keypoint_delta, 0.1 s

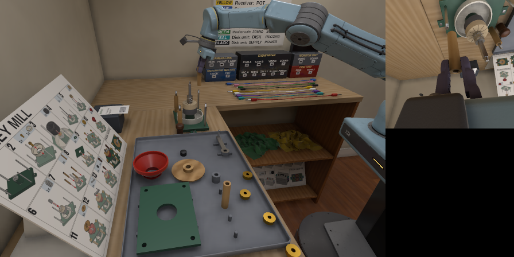R 27 244 918, -29 96 -6, 20 0 -98, 17. Camera 451, 0 50 86, 100 0 0

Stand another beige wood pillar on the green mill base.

R500511507498500497496500505
